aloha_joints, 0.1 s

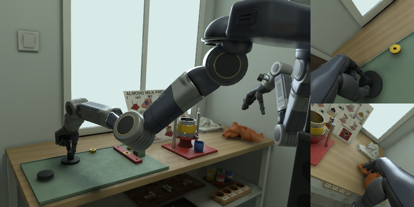R joints 36 27 -2 120 23 -113 -19, 416 -347 222, 0 0 -100, 100 0 0, 96, tips 15 -12 123, 21 106 124, 4 106 125, -13 107 122, -28 104 102. L joints 55 52 -49 50 44 -53 -13, 602 498 53, 0 0 -100, -99 -16 0, 13, tips 15 -27 124, 15 -66 126, 6 -44 74, -10 -40 66, -21 -39 59. Torso joints 574. Base. Camera -409 696 452, 85 -49 -18, -49 -87 6
[0.953, 0.901, -0.847, 0.868, 0.764, -0.931, -0.229, 0.13, 0.015, -0.027, 0.124, 0.015, -0.066, 0.126, 0.006, -0.044, 0.074, -0.010, -0.040, 0.066, -0.021, -0.039, 0.059, 0.634, 0.476, -0.033, 2.086, 0.395, -1.974, -0.334, 1.00, 0.015, -0.012, 0.123, 0.021, 0.106, 0.124, 0.004, 0.106, 0.125, -0.013, 0.107, 0.122, -0.028, 0.104, 0.102, 0.574, 0.000, 0.000, 0.000]

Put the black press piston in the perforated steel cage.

[0.955, 0.900, -0.848, 0.872, 0.763, -0.933, -0.227, 0.00, 0.016, -0.042, 0.120, 0.018, -0.051, 0.121, 0.006, -0.044, 0.071, -0.010, -0.040, 0.063, -0.021, -0.039, 0.057, 0.634, 0.476, -0.033, 2.086, 0.395, -1.974, -0.334, 1.00, 0.015, -0.012, 0.123, 0.021, 0.106, 0.124, 0.004, 0.106, 0.125, -0.013, 0.107, 0.122, -0.028, 0.104, 0.102, 0.574, 0.000, 0.000, 0.000]
